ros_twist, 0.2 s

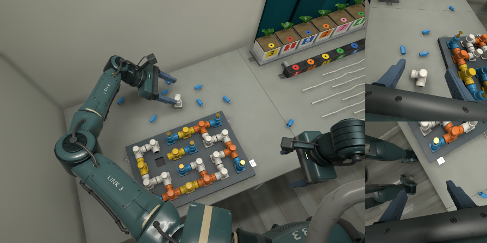R 295 18 165, -5 20 -98, 95 30 1, 80. L 508 403 108, 19 -74 -65, -97 -24 0, 80. Base. Camera 81 223 798, 41 15 -90, 23 -97 -6

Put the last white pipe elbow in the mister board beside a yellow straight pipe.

right_twist: {linear: {x: 0.000, y: 0.000, z: 0.000}, angular: {x: 0.00, y: 0.00, z: 0.00}}
right_gripper: {position: 0.080}
left_twist: {linear: {x: 0.003, y: -0.011, z: -0.015}, angular: {x: 0.68, y: 0.19, z: 0.00}}
left_gripper: {position: 0.080}
cmd_vel: {linear: {x: 0.000, y: 0.000}, angular: {z: 0.00}}
